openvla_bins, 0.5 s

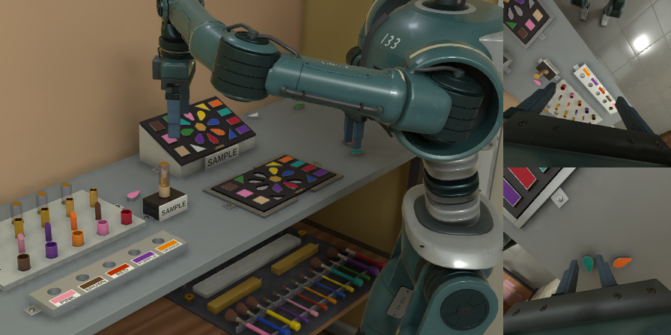R 253 -67 2057, -4 91 42, -40 -40 83, 33. L -131 -88 1488, -4 91 42, -6 42 -91, 110. Base. Camera 1672, 3 -91 -42

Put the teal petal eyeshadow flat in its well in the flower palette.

134 131 132 128 135 132 76 128 128 128 128 128 128 255 128 128 128
